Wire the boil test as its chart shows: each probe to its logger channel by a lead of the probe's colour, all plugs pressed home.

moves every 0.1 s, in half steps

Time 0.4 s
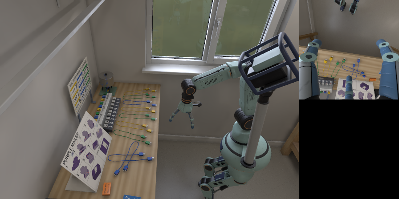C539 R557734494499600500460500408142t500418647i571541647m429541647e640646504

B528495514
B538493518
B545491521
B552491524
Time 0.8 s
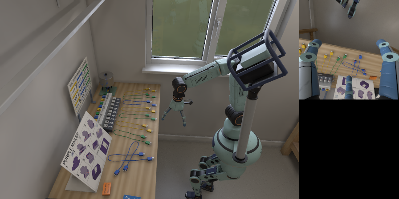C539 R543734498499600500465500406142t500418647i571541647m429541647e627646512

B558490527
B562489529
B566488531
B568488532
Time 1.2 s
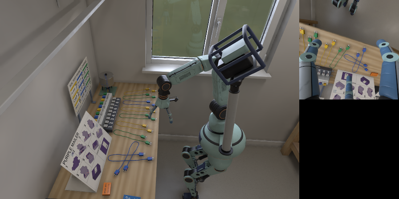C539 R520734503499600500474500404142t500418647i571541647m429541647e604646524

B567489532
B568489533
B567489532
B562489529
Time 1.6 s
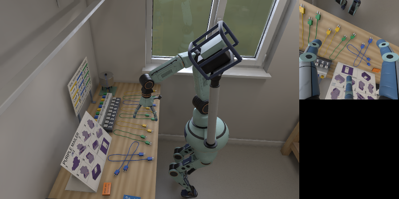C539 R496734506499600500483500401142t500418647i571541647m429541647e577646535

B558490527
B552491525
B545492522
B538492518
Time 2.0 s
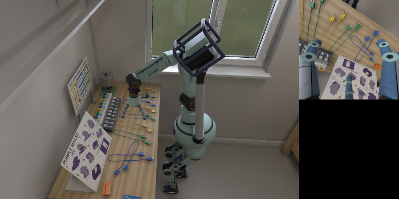C539 R477734506499600500490500400142t500418647i571541647m429541647e555646541

B530494514
B522496510
B512498506
hold
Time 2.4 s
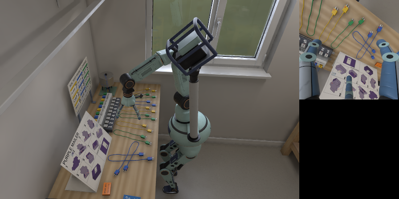C539 R470734506499600500493500400142t500418647i571541647m429541647e545646544

hold
hold
hold
hold
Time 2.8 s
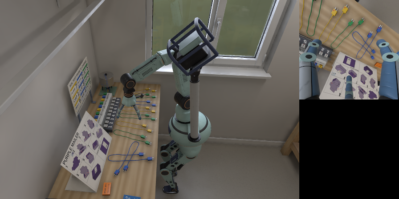C539 R471734506499600500493500400142t500418647i571541647m429541647e545646544

hold
hold
R506504515503504499500t500504500i496498500m504498500
R509512535505508498500t500512500i490494500m510494500
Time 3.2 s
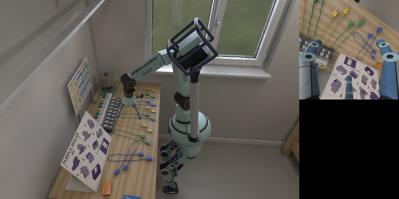C539 R472735509500600501491501400142t500420647i569540647m431540647e546646544

R516520565510512495500i490494500m510494500
R524528589515518493500t500510499i491495499m509495499
R529534601518522491500t500507500i491495500m509495500
R530536608518524489500t500506500i490495500m510495500
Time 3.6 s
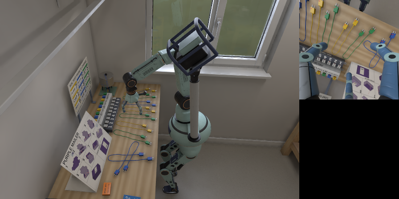C539 R477741528506599511477512403115t500434647i556532647m444532647e548645546

R531536612519526488500t500505500i490494500m510494500
R529536612519528488500t500506500i490494500m510494500
R529538612519528488500t500507500i490494500m510494500
R530536610520528486500t500508500i490494500m510494500
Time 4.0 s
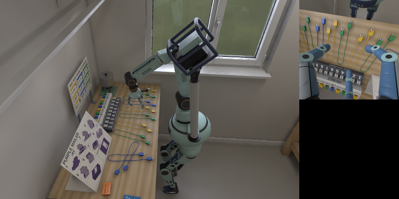C539 R484749553518596521460526412092t500441647i544526647m456526647e547645547

R530536610518530485500t500508500i490494500m510494500
R530538610518530485500t500509500i490494500m510494500
R529538612518530485500t500509500i490494500m510494500
R529538612516530484500t500509500i489494500m511494500
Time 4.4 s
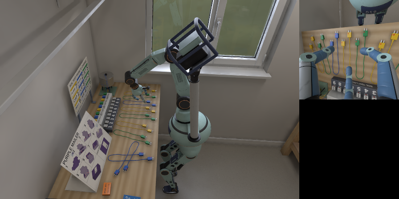C539 R490757577534591525445541427067t500452647i533519647m467519647e539648550

R529538614516530484500t500512500i495497500m505497500
R529538614515530486500t500512500i495497500m505497500
R529538614515530486500t500512500
R529538612515528488500t500501499i496498499m504498499
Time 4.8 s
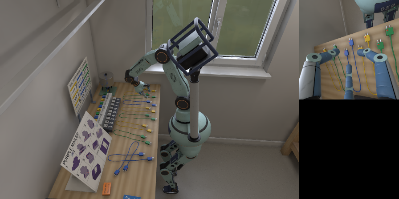C539 R497765601549584524436553445049t500466647i527516647m473516647e526654558

R529538612514526490500t500504498i491495497m509495497
R530538614514524490500t500502499i498499499m502499499
R529538614513522492500t500508499i494497498m506497498
R529538614513522494500t500510498i492495497m508495497
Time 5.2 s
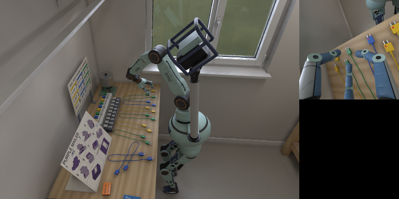C539 R504773625559578521431562463038t500470645i522513645m478513645e517662572

R529540612515520494500t500501501i504502501m496502501
R529544612515518494500
R527550605512514496500t500496502
R525554593510510497500
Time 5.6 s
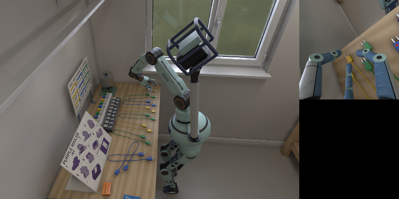C539 R510782648564574518429567477043t500470646i525515646m475514646e512674589

R517544567i501501501m499501501
R510530544503500499500
R504516520
R502506507
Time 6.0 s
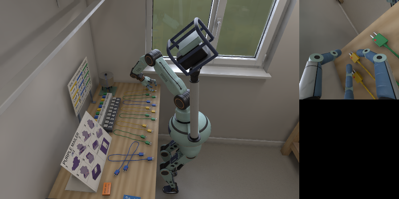C539 R512788656565573519430568479045t500470646i526515647m474515647e510681597

hold
R500500500502500501500
hold
hold
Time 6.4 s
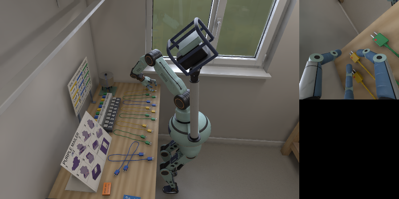C539 R512788656565573519430568479044t500470646i526515647m474515647e510681596

R501508504503504499500
R503516510503508497500
R504526514503508497500
R506532515503508497500
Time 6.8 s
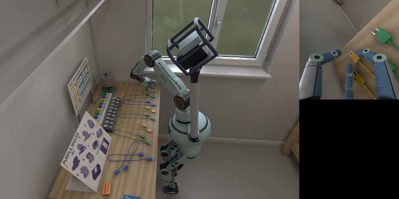C539 R513792658568572517430570484044t500470646i526515647m474515647e509685599

R506532508503506499500
R503528503
R502520501
R502512501t500505500i495497500m505497500
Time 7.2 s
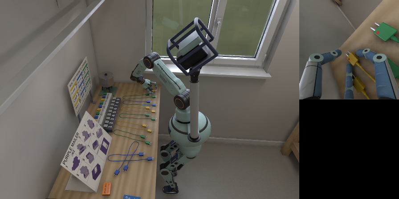C539 R514797659568571517430570486044t500470646i526514647m474515647e508689602

R500508500
R498508499t500505500m505498500
Rt500501500i498500500
Rt500505498i493498497m508497497
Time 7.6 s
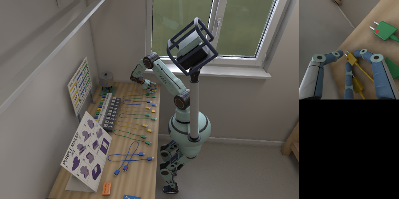C539 R513798659568571517430570486032t500475646i521510646m479511646e507690602

Rt500510496i487495494m513494494
Rt500513495i484493493m516492492
R498500499t500509497i487494494m513494494
Rt500498503i503505502m497505502
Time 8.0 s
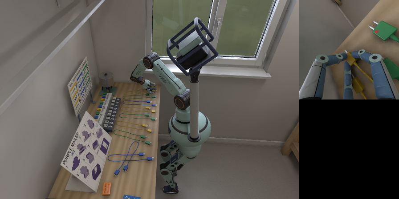C539 R513798659568571517430570486017t500487642i517506644m482505644e507690602

Rt500496505i504506503
Rt500497504
Rt500502501m499503501
R500502500t500505500
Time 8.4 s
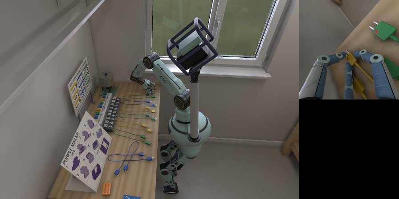C539 R513798659568571517430570486024t500484646i520510646m480510646e507690602

Rt500505500
Rt500504501
Rt500505500
Rt500505500
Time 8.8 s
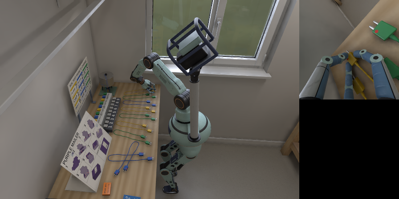C539 R513798659568571517430570486020t500490647i520510646m480510646e507690602

Rt500506500
Rt500505500
Rt500503498i496499499m504499499
Rt500504497i492497498m508497498
hold
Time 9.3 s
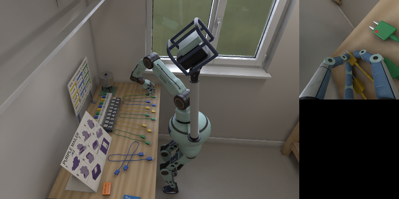C539 R513798659568571517430570486016t500494646i518509646m481510646e507690602

Rt500505498i493497498m507497498
Rt500505498i492497497m508497497
Rt500506497i491496496m509496496
Ri490496495m511495495
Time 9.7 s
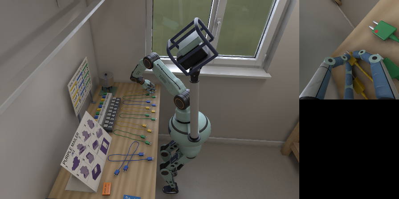C539 R513798659568571517430570486013t500496645i518508646m482509646e507690602

Rt500507496i489495495m512495495
Rt500507496i488494494m513494494
Rt500508496i487494494
Rt500508495i486493493m515493493
Rt500509495i485493492m516493492
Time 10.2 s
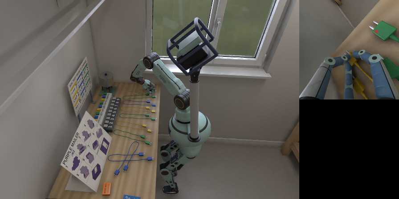C539 R513798659568571517430570486012t500496645i517508645m483508646e507690602

hold
R500496500
R498490499
R490478499
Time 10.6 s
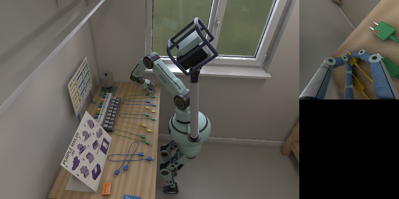C539 R513797659568571517430570486011t500497644i517508645m483508646e507690602

R478470497
R456470493
R436476489t500506496i484494492
R424488488
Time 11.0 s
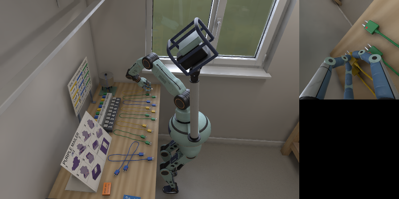C539 R502791657568571517430570486011t500497644i517508645m483508646e505689599

R415496488
R416502486t500506497m517493491
R420506487
R438516489i483494492
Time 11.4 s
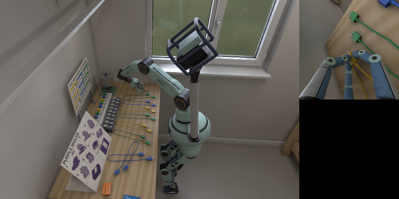C539 R484791654568571516430570486011t500497644i517508645m483508646e498698597

R460524493
R482530498t500505497
R494530500
R500522500
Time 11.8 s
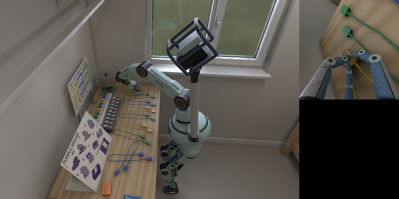C539 R481797653568571516430570486011t500497644i517508645m483508646e494705597

R500512500
Rt500505498
R502504501i483494491m517494491
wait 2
Rt500503499i491497496m509497496
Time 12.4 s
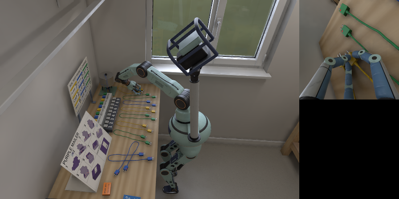C539 R481798653568571517430570486011t500497645i517508645m483508646e494706597

Rt500500499i499500500m500499500
Rt500498500i502501500m498501500
Rt500495500i503502500m497502500
Rt500482501i509506500m491506500
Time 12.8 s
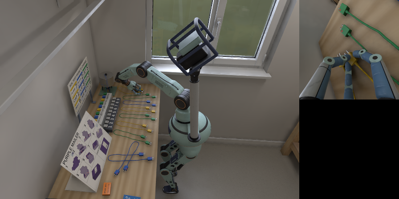C539 R480798653568571517430570486015t500496644i519508646m481509646e494706597

Rt500478501i513510500m488509500
Rt500478501i515512501m487510501
Rt500489501i514512501m488511501
Rt500497501i512512502m489511502
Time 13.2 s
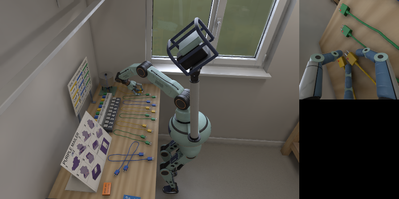C539 R481798653568571517430570486044t500471646i528513644m472513645e494706597

Ri511512503m490511502
Ri510513503m491511502
hold
Ri509514503m493511503
Rm493512503
Ri509515503
Ri509515504m493512503
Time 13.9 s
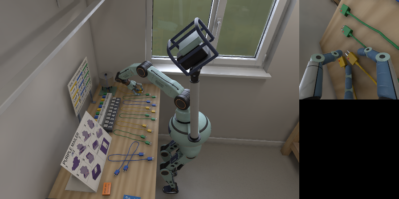C539 R481797653568571517430570486048t500472646i530515645m469516645e494705597

Ri509516504m493512503
R500512500500500500500m493513503
R500512500i510517503m494513503
Ri510517503
Ri510518503
Rm494513503
Ri510518503m494514502
Ri510519502
Ri510519502
Ri510520502
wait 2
Ri510521502m494514501
hold
Rm494515501
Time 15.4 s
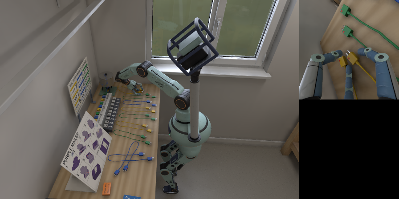C539 R481796653568571517430570487049t500472646i530516647m469517647e494705597

Ri510521502
hold
Ri510522501m495514501
hold
hold
Rm495514501
Ri510522501
hold
Ri510523501
hold
hold
Rm496514501
hold
hold
Ri511524501
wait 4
R498512499t500499500i501506501m501502500
R498502499t500503499i494499499m506497499
R498484499t500507498i489494497m512493497
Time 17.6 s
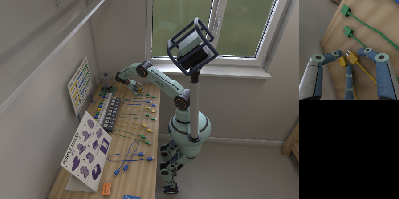C539 R481796653568571517430570486046t500473646i528517646m472517646e494705597

R500460500498498499500t500509496i486492495m514491495
R500454500489488496500t500495501i500499501m500499501
R499464502475476493500
R498480506463462489500
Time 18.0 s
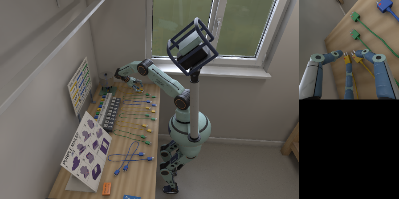C539 R481788654568571516435570469040t500471646i524514646m476514646e496701596

R495492507452452486500
R496498505446446486500
R498502506444446485500
R497502508444444485500
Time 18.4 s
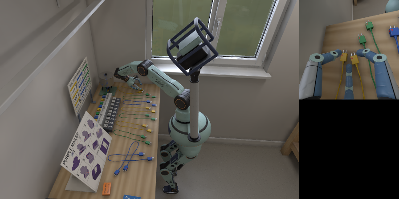C539 R480787655570570516465553423044t500470647i526515647m474515647e495702597

R495502507444444485500
R495500507444444485500
R496502505444446485500
R496502505441446486500
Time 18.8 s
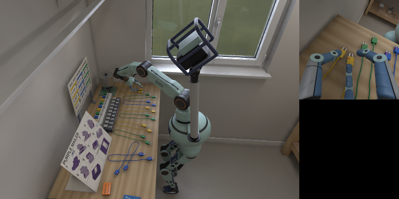C539 R479787656571568516507516402044t500470647i526515647m474515647e494705597

R496500505441446486500
R497500508443448487500
R498502506446450486500
R498502506453456488500
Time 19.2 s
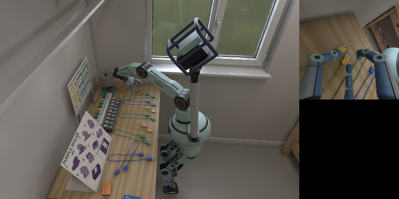C539 R478787658573567516543474414044t500470647i526515647m474515647e494708599

R497500503468470493500
R499500502482484496500
hold
R500502500498498499500
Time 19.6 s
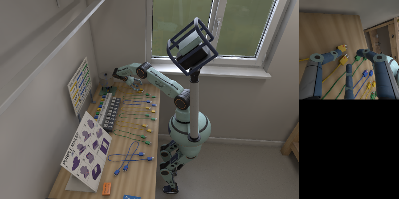C539 R478787658573567516551463422044t500470647i526515647m474515647e494709599

hold
hold
R503506492
R505514485500498500500
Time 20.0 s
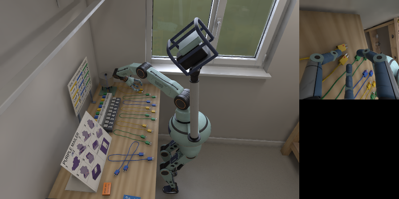C539 R478788657573567516551463423044t500470647i526515647m474515647e494709598

R508524477499496497500
R508530475
R507532486
R506528496
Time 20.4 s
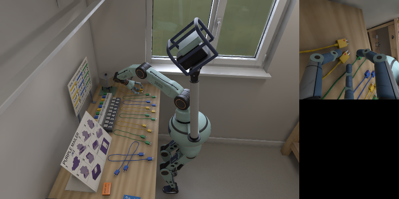C539 R480795653573566517552462424044t500470647i526515647m474515647e493709597

R504522499
R503514499t500505500i496497500m505497500
R498510499
R496510499t500504500i496497500
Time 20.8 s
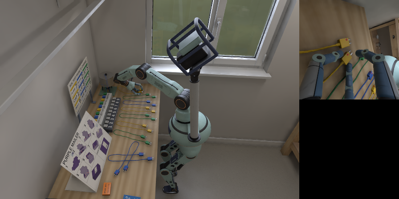C539 R480797653573566517552462424035t500476646i523513647m478513647e492710597

Ri497499499m503499499
Rt500504499i492496497m508495497
R501504498t500509497i486492494m513492494
Rt500511496i484491493m516491493
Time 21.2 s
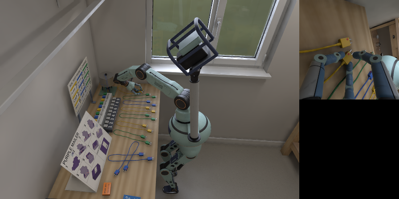C539 R480798653573566517552462424021t500480645i513508643m484511645e492711597

Rt500507497i492495496m509493495
Rt500506498i498499500m506492497
Rt500503499i505503503m500492499
Rm499491499
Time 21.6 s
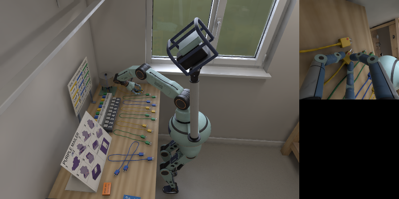C539 R480798653573566517552462424017t500480645i509505641m486513645e492711597

R500500500t500505498i502501501m502490497
Rt500506498i498499499m506490495
Rt500503499i501500500m505493497
Ri502501501
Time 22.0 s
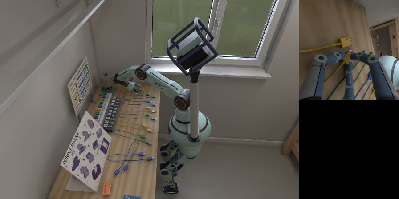C539 R480798653573566517552462424020t500480645i511506643m483511646e492711597

hold
Rm504494497
hold
hold
R500496500
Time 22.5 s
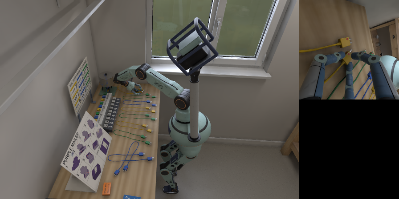C539 R480798653573566517552462424021t500480645i513507643m482511646e492711597

R500488500
R498470499501504503500
R494452498504510506500
R485442499513528517500
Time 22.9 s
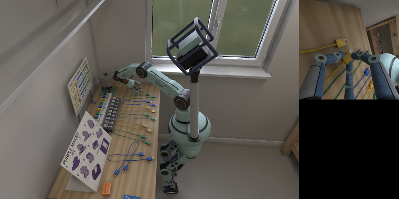C539 R479790652572568514549466420021t500479645i513507643m483511645e493707597

R475442498520546528500
R470444496524562536500
R465446492525572538500t500505499i499500500m504493498
R464448494524580536500t500506498i497499499m506492497
